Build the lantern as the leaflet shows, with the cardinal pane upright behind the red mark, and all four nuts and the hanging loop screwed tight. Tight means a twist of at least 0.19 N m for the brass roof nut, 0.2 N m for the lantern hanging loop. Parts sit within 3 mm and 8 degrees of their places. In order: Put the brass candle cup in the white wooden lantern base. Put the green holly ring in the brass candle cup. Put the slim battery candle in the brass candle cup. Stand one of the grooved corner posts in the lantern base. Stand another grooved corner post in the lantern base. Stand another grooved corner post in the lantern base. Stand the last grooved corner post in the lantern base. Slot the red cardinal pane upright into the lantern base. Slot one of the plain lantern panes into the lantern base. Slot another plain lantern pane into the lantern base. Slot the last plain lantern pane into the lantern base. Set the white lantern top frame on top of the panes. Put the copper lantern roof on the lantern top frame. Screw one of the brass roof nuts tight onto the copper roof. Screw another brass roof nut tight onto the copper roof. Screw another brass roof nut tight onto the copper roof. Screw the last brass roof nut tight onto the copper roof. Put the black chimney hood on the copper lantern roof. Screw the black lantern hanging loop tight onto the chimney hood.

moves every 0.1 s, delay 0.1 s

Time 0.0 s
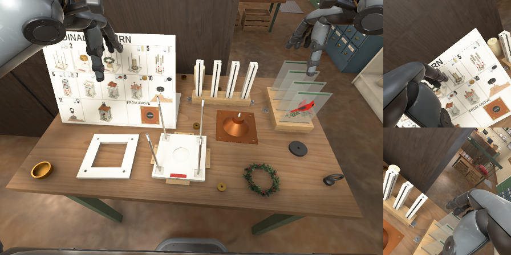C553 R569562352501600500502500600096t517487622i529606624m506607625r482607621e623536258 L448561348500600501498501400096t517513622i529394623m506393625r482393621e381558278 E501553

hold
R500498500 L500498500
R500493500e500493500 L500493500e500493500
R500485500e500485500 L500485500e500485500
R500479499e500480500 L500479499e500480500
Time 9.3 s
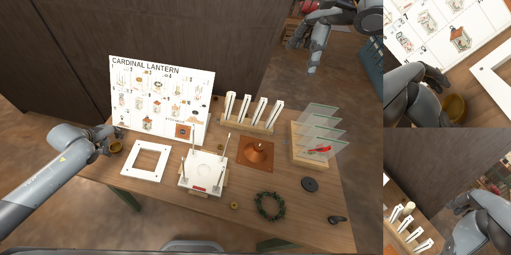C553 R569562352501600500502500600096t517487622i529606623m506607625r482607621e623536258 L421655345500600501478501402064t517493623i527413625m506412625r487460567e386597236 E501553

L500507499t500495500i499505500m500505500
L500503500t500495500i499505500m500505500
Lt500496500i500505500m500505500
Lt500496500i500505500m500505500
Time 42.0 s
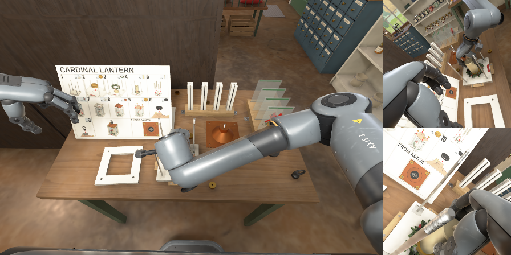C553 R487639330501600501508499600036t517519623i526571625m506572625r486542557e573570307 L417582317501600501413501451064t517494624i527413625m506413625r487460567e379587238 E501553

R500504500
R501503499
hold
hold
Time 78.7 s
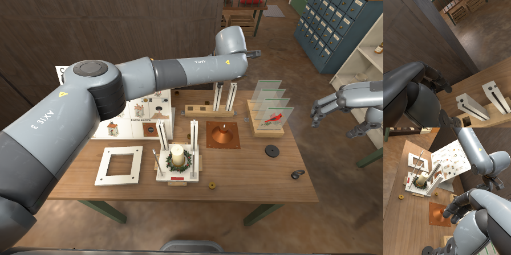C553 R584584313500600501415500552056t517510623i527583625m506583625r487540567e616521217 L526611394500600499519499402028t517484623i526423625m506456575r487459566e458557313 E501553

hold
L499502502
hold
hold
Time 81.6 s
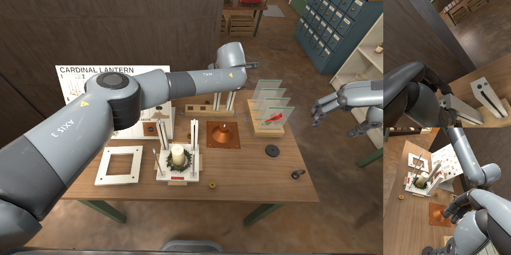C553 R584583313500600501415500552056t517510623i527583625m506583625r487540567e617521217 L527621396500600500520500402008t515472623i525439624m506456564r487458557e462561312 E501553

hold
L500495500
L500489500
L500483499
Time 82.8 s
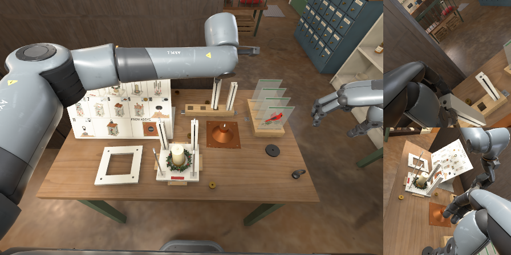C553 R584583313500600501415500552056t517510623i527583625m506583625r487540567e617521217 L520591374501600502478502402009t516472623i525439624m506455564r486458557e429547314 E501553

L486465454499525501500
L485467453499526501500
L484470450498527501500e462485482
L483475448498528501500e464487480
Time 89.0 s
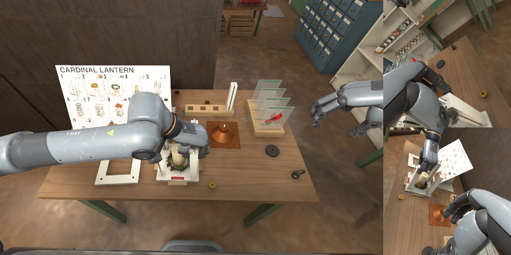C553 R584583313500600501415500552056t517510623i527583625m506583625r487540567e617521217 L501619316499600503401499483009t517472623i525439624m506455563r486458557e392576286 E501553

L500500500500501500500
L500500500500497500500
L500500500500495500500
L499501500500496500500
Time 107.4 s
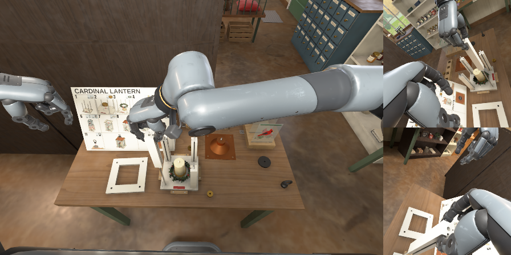C553 R472597317498600501404498529008t516528623i525562625m506545563r486543556e586549305 L417582317500600501413500452020t517479623i526428624m506457575r487460567e375539224 E501553

R500506500
R500505499
hold
hold
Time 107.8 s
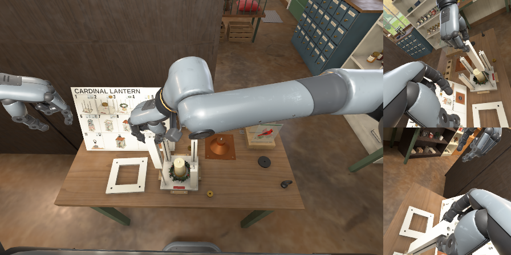C553 R472599317498600501404498529008t516528623i525562625m506545563r486543556e586550305 L417582317500600501413500452020t517479623i526428624m506457575r487460567e375539224 E501553

hold
R499502498
R497505497
R497508497
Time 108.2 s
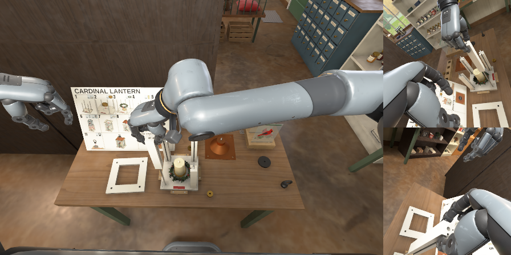C553 R471601316499600501404498528008t516528623i525562625m506545563r486543556e586551305 L417582317500600501413500452020t517479623i526428624m506457575r487460567e375539224 E501553

R499511498
R501515500
R502519501
R502526502
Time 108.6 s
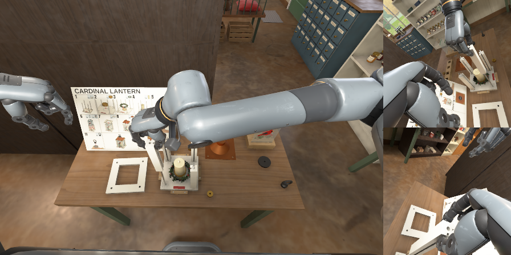C553 R472608316499600501404498529008t516528623i525562625m506545563r486543556e586555305 L417582317500600501413500452020t517479623i526428624m506457575r487460567e375539224 E501553

R502533502
R502538501
R501541501
R500542501e497525495
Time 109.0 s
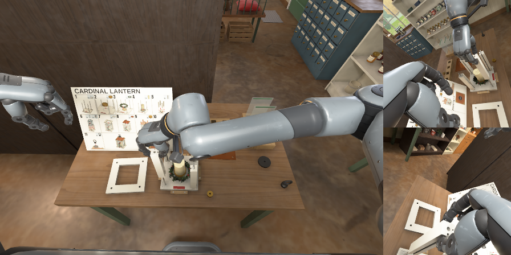C553 R472623317499600500404499529008t516528623i525562625m506545563r486543556e585565303 L417582317500600501413500452020t517479623i526428624m506457575r487460567e375539224 E501553

R500542499501500500500e496523495
R500539499t505519494
R500535499
R501527500
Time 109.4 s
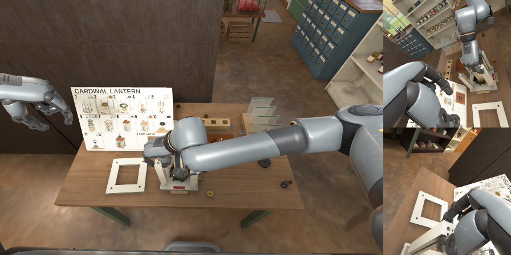C553 R472640317499600501404499529009t517528623i525562625m506545563r486543556e583575301 L417582317500600501413500452020t517479623i526428624m506457575r487460567e375539224 E501553

R500517500
R500508500
R500502500
hold
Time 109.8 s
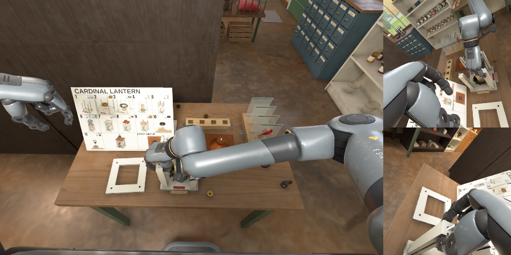C553 R472645317499600501404498528009t517528623i525562625m506545563r486543556e583578300 L417582317500600501413500452020t517479623i526428624m506457575r487460567e375539224 E501553

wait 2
R501501500500498500500
R501501500500496500500
R501501500500496500500
R500500500500497500500
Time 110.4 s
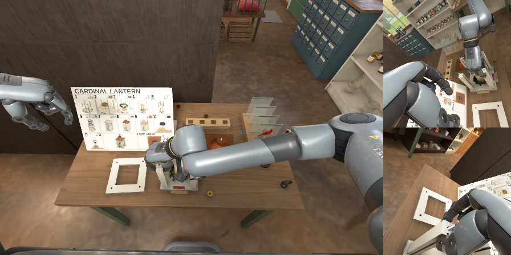C553 R472645317499600501403498525009t517528623i525562625m506545563r486543556e583576301 L417582317500600501413500452020t517479623i526428624m506457575r487460567e375539224 E501553

R500499500500500500500
R500500500500504500500
R500501499500506500500
R501501499500507500500
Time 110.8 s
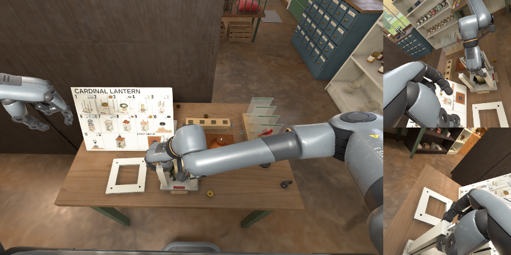C553 R472646317499600501404499528009t517528623i525562625m506545563r486543556e583578300 L417582317500600501413500452020t517479623i526428624m506457575r487460567e375539224 E501553

R500501500500506500500
R500501500500504500500
R500502500500501500500
R501502500500498500500
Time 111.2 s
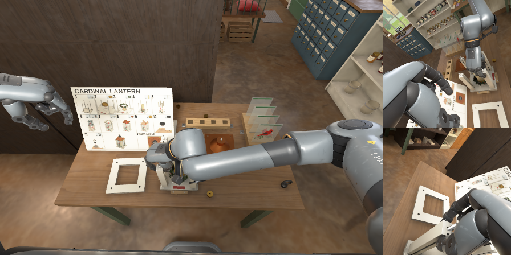C553 R472646317499600501406498534008t517528623i525562625m506545563r486543556e583580299 L417582317500600501413500452020t517479623i526428624m506457575r487460567e375539224 E501553

R501501500500496500500
R500501500500496500500
R500501500500497500500
hold
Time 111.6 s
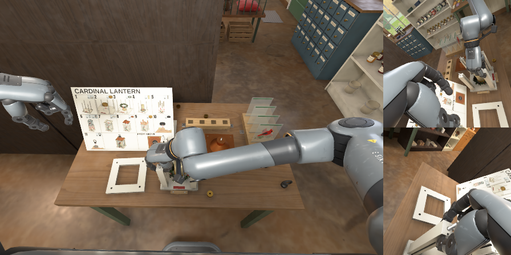C553 R472646317499600501404498529009t517528623i525562625m506545563r486543556e583579300 L417582317500600501413500452020t517479623i526428624m506457575r487460567e375539224 E501553

hold
Rt503514496i498485494
R500500500t501505499i499495498
Rt500499500i500501500
R500499500t500499500i500501500
Rt500498500i500501500
R500499500t500498500i500502500
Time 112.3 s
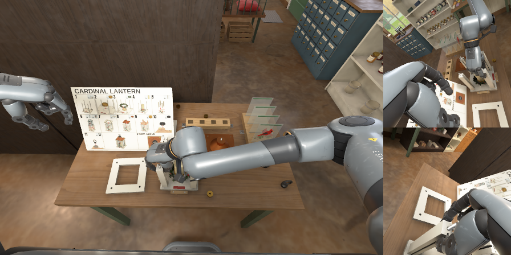C553 R472646317499600501404498529012t517526623i525564625m506545563r486543556e583578300 L417582317500600501413500452020t517479623i526428624m506457575r487460567e375539224 E501553

R500495500t500495500i500507500m500500502r500499502
R500491500t500493500i501508500m500499505r500498505
R500487500t500496500m500500506r500497506
R500486500m500500506r500498507
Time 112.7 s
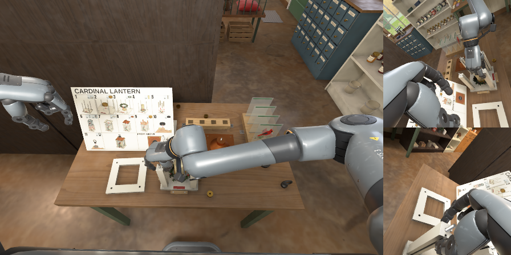C553 R472642317498600501404498529021t517520623i526571625m506544567r487541560e584577300 L417582317500600501413500452020t517479623i526428624m506457575r487460567e375539224 E501553

R500491500m500500506r500499505
R500497500m500499505r500500504
Rm500499504
hold
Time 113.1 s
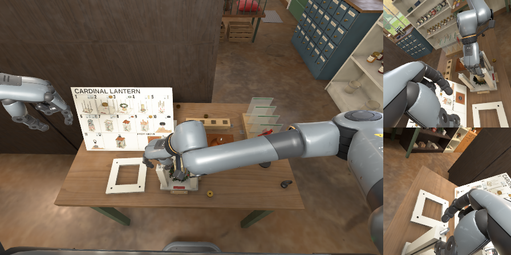C553 R472640317499600501404498529021t517521623i526572625m506544574r487540566e584575301 L417582317500600501413500452020t517479623i526428624m506457575r487460567e375539224 E501553

Rm500500501r500500501
Rt500496501i500505501m500500504
Rt500486502i501516502m500506522
Rt500475501i502523501m500529543
Rt500472498i503528497m500552544
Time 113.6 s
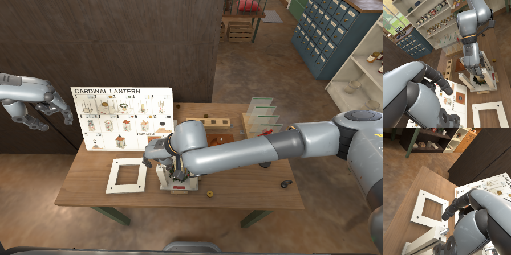C553 R472640317499600501404498529043t517508625i527587627m506548597r487540567e584575301 L417582317500600501413500452020t517479623i526428624m506457575r487460567e375539224 E501553

Rt500479497m500553528
Rm500539508
Rm500520500
hold
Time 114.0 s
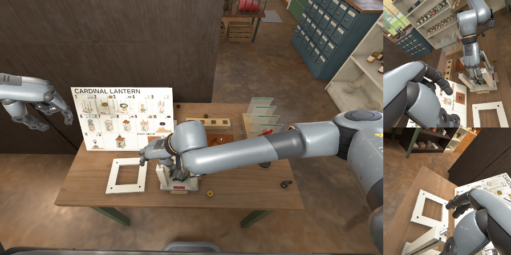C553 R472640317498600501404498529096t517488622i529606623m506604625r487540567e584575301 L417582317500600501413500452020t517479623i526428624m506457575r487460567e375539224 E501553

Rm500503500
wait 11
R501498500t500502501i500499501m500499500
R501488500t500512502i499489502m500494500
R503476501500501499500t500518502i498483502m500488500
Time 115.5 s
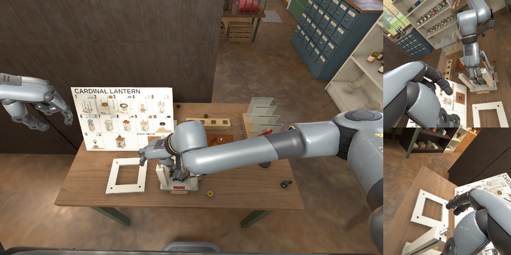C553 R473638317498600501404498529096t517490623i529604624m506605625r487540567e584574301 L417582317500600501413500452020t517479623i526428624m506457575r487460567e375539224 E501553

R513468506500504499500i499486501m500488500
R525467511499509500500t500510500i499491499m500488500
R539478517499513500500t500510499i499491499m500488500
R549492521500516500500t500513500i499490500m500488500e536487478
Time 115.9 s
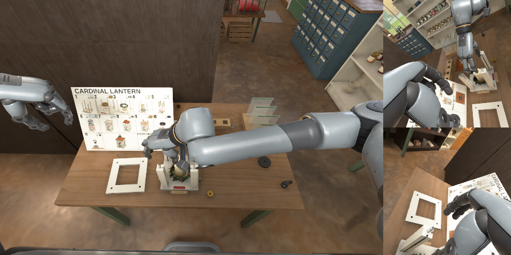C553 R480626320499600501407498537068t517506624i527588625m506592625r487540567e594566298 L417583317500600501413500452020t517479623i526428624m506457575r487460567e375539224 E501553

R553502523500518500500t500513500i499488500m500488500
R553506523499518500500t500511500i499488500m500488500
R552507523499517500500t500509500i499488500m500488500
R551507524500518499500t500508500i500495500m500488500
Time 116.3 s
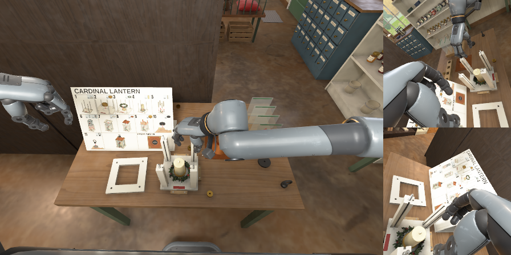C553 R503626330499600501420499560039t517520624i526574625m506577625r487540567e608563285 L417582317500600501413500452020t517479623i526428624m506457575r487460567e375539224 E501553

R552507523500518499500t500502500i500495500m500495500
R552506523500518499500t500503500m500496500e518489476
R553506523500518499500t500504499i500495499m500498499r500500499e515486479
R553507524500518500500t500501500i500499500m500498500r500500501
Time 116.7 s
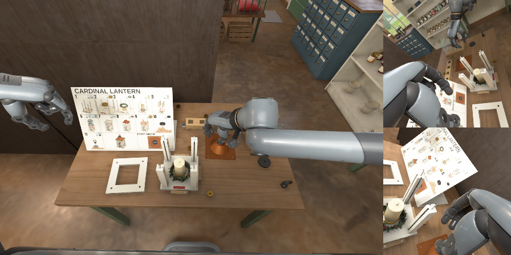C553 R526629340500600501439499580027t517525624i525568625m506569625r487540567e617558275 L417582317500600501413500452020t517479623i526428624m506457575r487460567e375539224 E501553

R552507523499517500500t500505499i500497500m500498500r500500499
R552506523499517500500t500499500i500501500m500500501r500500501
R552507523500518499500i500501500
R552507523500518499500
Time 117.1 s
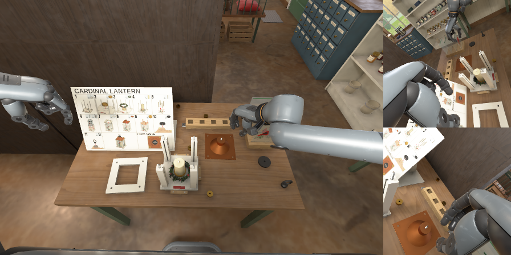C553 R549632350500600500462500593022t517528623i525566624m506567625r487540567e621555267 L417582317500600501413500452020t517479623i526428624m506457575r487460567e375539224 E501553

R552507523500518499500
R552506523500518499500
R548507521500516500500
R541507519501514500500e500499500
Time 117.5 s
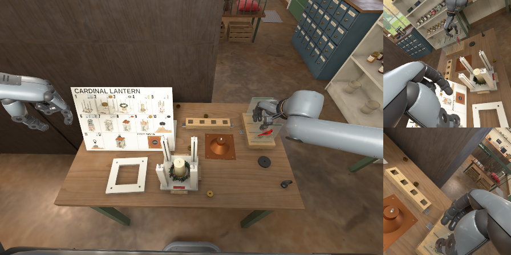C553 R572635359500600499488501599024t517526623i525567624m506567625r487540567e622555265 L417582317500600501413500452020t517479623i526428624m506457575r487460567e375539224 E501553

R530508513501511499500
R518509508500506499500
R508506504500503500500
hold
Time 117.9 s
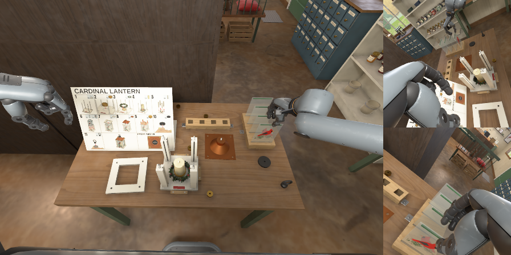C553 R583638364500600499502501600024t517526623i525567624m506567625r487540567e621556266 L417582317500600501413500452020t517479623i526428624m506457575r487460567e375539224 E501553

hold
hold
R499509499500500499500t500502500i500498500m500496499
R499519500t500504500i500496500m500494499
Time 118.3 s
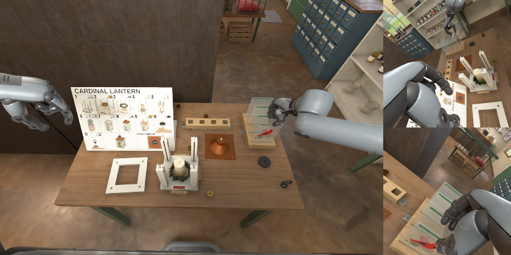C553 R583641364501600500503500600022t517527623i525566625m506566625r487540567e621557266 L417582317500600501413500452020t517479623i526428624m506457575r487460567e375539224 E501553

R499522500500499499500t500504500i500495500
R500518500t500504500i500495500m500495500
R500511499501500500500t500504500i500495500m500496500
Ri500495500m500496500
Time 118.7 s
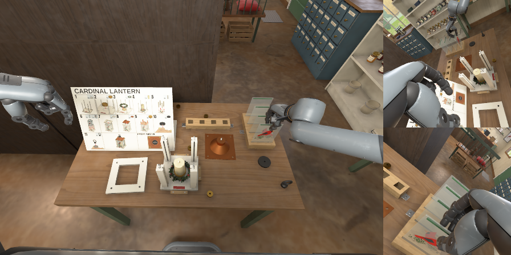C553 R583648364502600500502500600013t517531623i525561625m506560624r487540567e620562267 L417582317500600501413500452020t517479623i526428624m506457575r487460567e375539224 E501553

Rt500504500i500495500m500495500
Rt500504500i500495500m500496500
Rt500504500i500495500m500496500
Rt500504500i500495500m500495500
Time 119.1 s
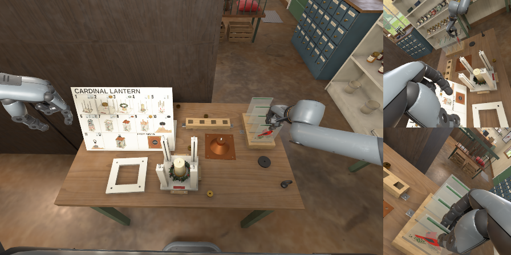C553 R583647364501600500502499600003t517536623i524555625m506555624r487540567e620562267 L417582317500600501413500452020t517479623i526428624m506457575r487460567e375539224 E501553

Rt500504500i500496500
R500500500t501506498i500496498m500498498r500500499
Rt503521491i499490495m500492494r500500497
Rt505534482i499483491m500485490
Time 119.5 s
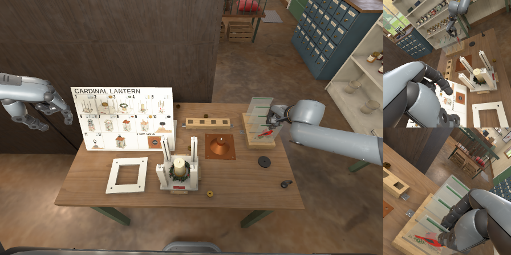C553 R583647364501600500502500600000t517538623i524553624m506553624r487540566e620562267 L417582317500600501413500452020t517479623i526428624m506457575r487460567e375539224 E501553

Rt505536480i498481491m500483490r500500497
Ri498480490r500500497
Rm500483490r500500497
Rr500500497
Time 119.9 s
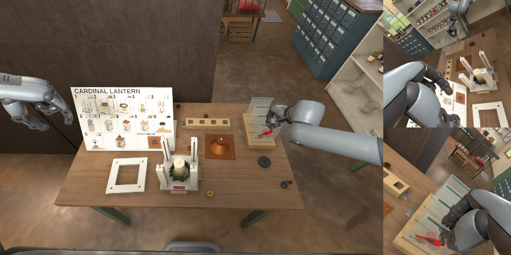C553 R583648364501600501502499600000t516540622i524553624m506553624r487540562e620562267 L417582317500600501413500452020t517479623i526428624m506457575r487460567e375539224 E501553

Rr500500497
hold
Rt506534481r500501497
R499499500
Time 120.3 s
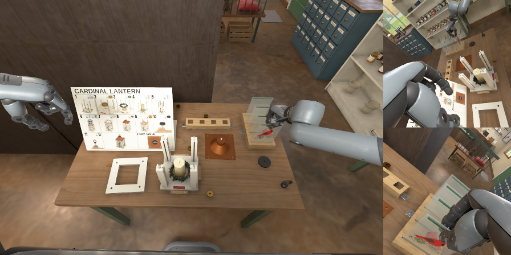C553 R583648364501600501502499600000t516540622i524553624m506553623r487541559e620562267 L417582317500600501413500452020t517479623i526428624m506457575r487460567e375539224 E501553

hold
Rr500501499
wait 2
R500494500
R500488499
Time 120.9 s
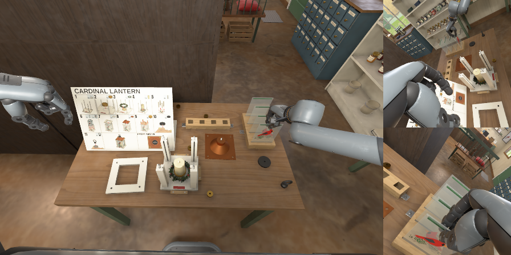C553 R583647364501600501502499600000t516540622i524553624m506553623r487542557e620561267 L417582317500600501413500452020t517479623i526428624m506457575r487460567e375539224 E501553

R500482499
R499477499
R490474495
R480474489
